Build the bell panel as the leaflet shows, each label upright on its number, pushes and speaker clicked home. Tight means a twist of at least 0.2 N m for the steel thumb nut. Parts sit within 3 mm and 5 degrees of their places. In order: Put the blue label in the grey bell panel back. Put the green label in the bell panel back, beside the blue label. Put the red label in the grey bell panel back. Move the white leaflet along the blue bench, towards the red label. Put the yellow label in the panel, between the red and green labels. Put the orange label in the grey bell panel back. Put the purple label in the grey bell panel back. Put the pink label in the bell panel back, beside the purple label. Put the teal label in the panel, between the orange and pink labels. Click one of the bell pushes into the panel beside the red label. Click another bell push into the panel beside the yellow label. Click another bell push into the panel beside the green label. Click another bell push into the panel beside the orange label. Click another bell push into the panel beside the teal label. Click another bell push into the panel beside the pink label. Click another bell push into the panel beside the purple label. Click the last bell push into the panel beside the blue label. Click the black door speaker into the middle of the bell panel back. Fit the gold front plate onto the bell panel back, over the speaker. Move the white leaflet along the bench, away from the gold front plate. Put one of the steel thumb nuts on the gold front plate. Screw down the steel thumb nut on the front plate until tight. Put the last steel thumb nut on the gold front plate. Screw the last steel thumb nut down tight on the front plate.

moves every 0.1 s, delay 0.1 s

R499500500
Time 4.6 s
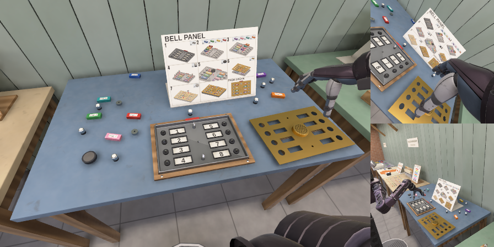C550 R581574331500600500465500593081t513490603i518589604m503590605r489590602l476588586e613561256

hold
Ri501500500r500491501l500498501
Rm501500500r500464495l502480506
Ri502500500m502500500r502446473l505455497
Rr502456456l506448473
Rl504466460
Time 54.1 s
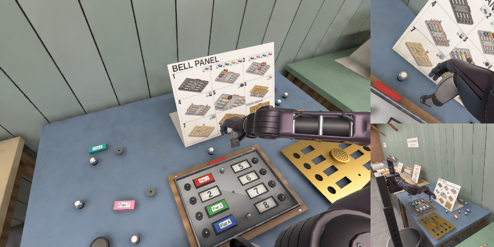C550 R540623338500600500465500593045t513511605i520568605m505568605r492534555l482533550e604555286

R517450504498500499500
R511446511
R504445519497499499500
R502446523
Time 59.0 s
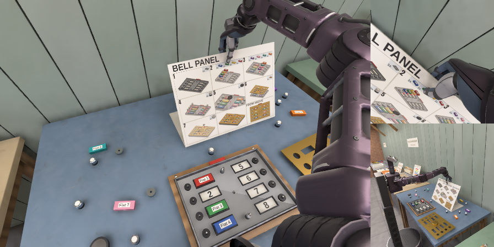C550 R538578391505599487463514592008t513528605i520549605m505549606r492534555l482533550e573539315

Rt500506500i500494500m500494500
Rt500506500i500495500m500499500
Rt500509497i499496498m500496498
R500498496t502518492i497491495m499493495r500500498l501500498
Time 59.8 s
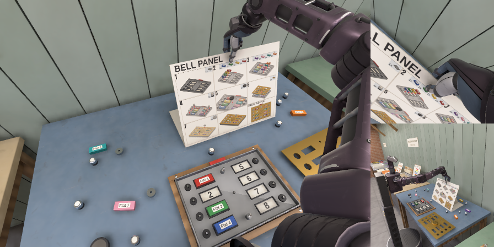C550 R541575384505599487463514592000t513535604i519545605m505545605r492534553l483533548e578538311

R513471463t503521490r500500498l500500498
R507466474e513488485
R497463484t504523489m503491495r500500498l500501498e502479491
R487466488e494474496
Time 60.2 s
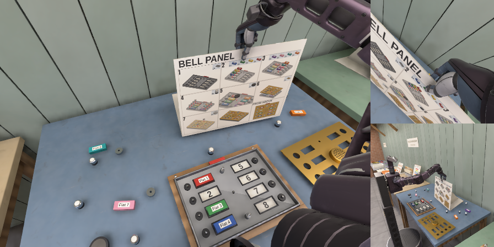C550 R545565372505599488463513592000t513533605i519544605m502542604r492534551l482533546e588535303

R477477487e492476498
R470489485t502523489m501493496r500501498l500501498e492479498
R465497482e492484500
R462499480e490488503
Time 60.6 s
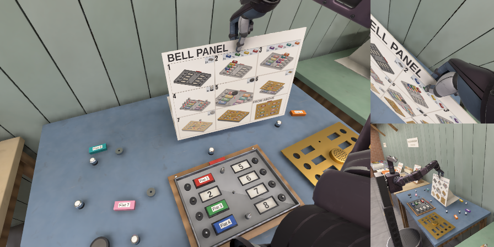C550 R537558367505599487463514592000t513534604i519545605m505543605r492535549l482535544e586526302

R460499479e489490504
R460499479t501522490r499501499e487489505
R460498480e484488506
R461498480e483488506
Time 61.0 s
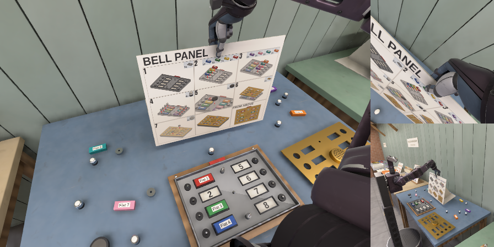C550 R522558360506599487463514592000t513534604i519545605m505544605r492536547l482535543e582522303

R463498480e483489506
R466501482e483490506
R472511485e487496506
R479521489e491502506
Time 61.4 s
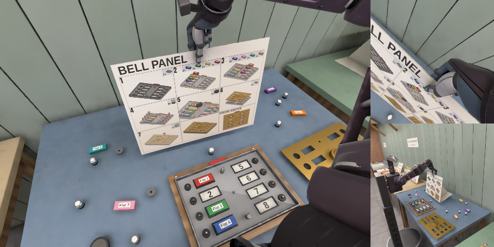C550 R509558354506599487463514592000t513534604i519545605m505544605r491536547l482535543e575517305

R489528493e497508506
R495529498e500510506
R496524506e498512508
R493518515
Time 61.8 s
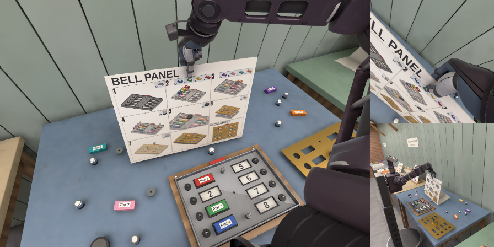C550 R505569352505599487463514592000t513534604i519544605m506544605r491536547l482535543e573519308

R487514528500500500500
R483515537
R483516539
R485516534
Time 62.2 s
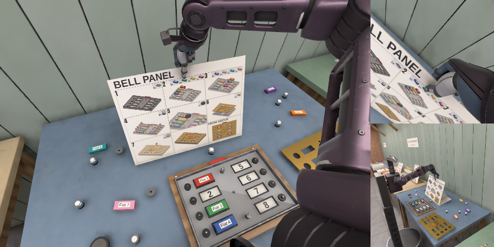C550 R500575363505599486463515592000t513534604i519545605m506544605r491536547l482535543e567523313

R491510521
R496504508
hold
hold
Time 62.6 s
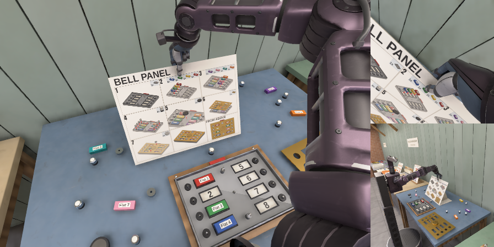C550 R497579371505599486463515592000t513534604i519545605m506544605r491536547l482535543e560526317

Rt500517493i499491496m499492496
Rt500506498i500497499m500497499
R500500499t500499500i500501500m500501500
Rt500497500i499503500m500503500
Rt500495500i499505500m500505500
Rt500483499i499517499m500518499r500500503l501498502
Rt500476499i500520500m500521499r500499503l501498503
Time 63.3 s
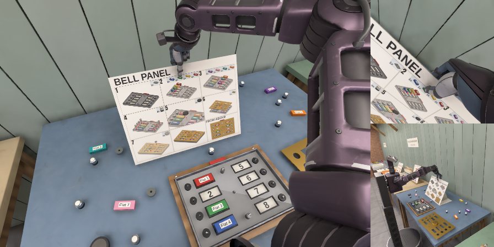C550 R497579371505599487463514592004t513531605i519548605m506547606r491536547l482535543e560526317

Rt500482500i501516500r500498506l500499504
Rt500492500l500499503
Rm500502500r500500503
Rr500500502l500500501
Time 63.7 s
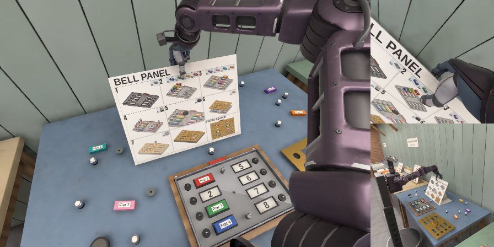C550 R497579371505599487463514592045t513510604i519567605m506568605r491534553l482533547e560526317

R499498499r500500502l500500501
Rl500500501
R499497499l501500501
R499496500l501500501
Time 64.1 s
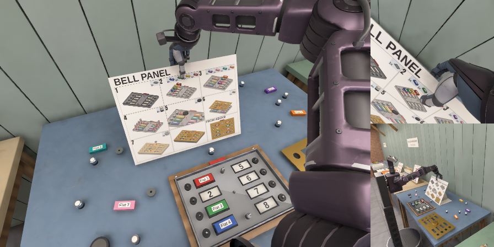C550 R497579371505599487463514592045t513511604i520568605m506568605r491534555l482533548e560526317

R498492502l501500501
R497486506l500500501
R495477510
R494472513e485490500
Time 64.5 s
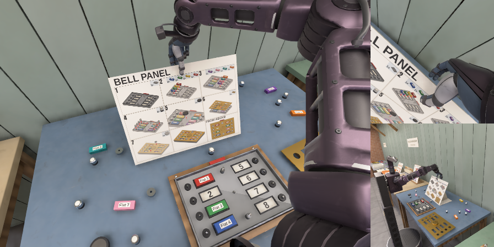C550 R497575373505599487463514592045t513511604i520568605m506568605r491534555l482533550e558526317

R495479509
R498490503
hold
hold
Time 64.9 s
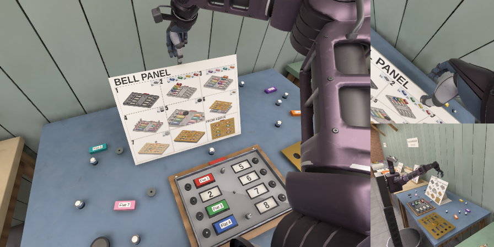C550 R496569376505599487463514592045t513511604i520568605m506568605r491534555l482533550e554523318

hold
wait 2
R498500499
hold
hold
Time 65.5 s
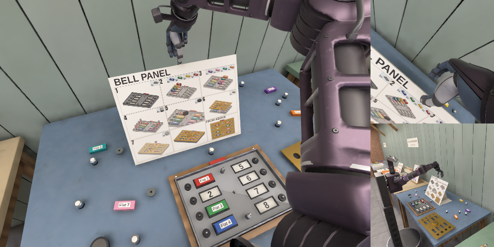C550 R495569376505599487463514592045t513511604i520568605m506568605r491534555l482533550e554523318

hold
R500478498508500503500t500504500i500496500m500496500
R500460497514500505500t500506500i500497500m499498500
R501462496512500505500t500504500i500496500m500496500
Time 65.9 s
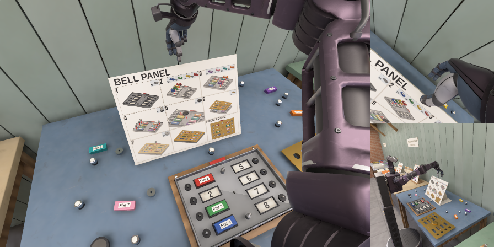C550 R495564376503600492463508593041t513512604i520566606m506566605r491534555l482533550e555522317

R500482496t500507499i500496499m500497499
R499497499501500501500t500499500i500499500m500500501
Rt500499500m500500501
hold
